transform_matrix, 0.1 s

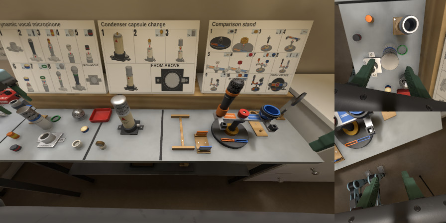R 333 -379 213, 1 0 -100, -12 -99 0, 48. L 514 591 153, 0 0 -100, 97 -26 0, 63. Base. Head 1 49. Camera 218 2 462, 66 1 -75, 2 -100 0
right matrix: 0.993 -0.121 0.008 0.333 -0.121 -0.993 0.003 -0.379 0.007 -0.004 -1.000 0.213; gripper: 0.048
left matrix: 0.260 0.966 -0.002 0.514 0.966 -0.260 0.000 0.591 -0.001 -0.002 -1.000 0.153; gripper: 0.063
base: 0.000 0.000 0.000
head: 0.018 0.851

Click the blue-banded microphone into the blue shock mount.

right matrix: 0.993 -0.120 0.008 0.333 -0.120 -0.993 0.002 -0.379 0.008 -0.003 -1.000 0.213
left matrix: 0.261 0.965 -0.001 0.514 0.965 -0.261 0.000 0.592 0.000 -0.001 -1.000 0.149
head: 0.021 0.850
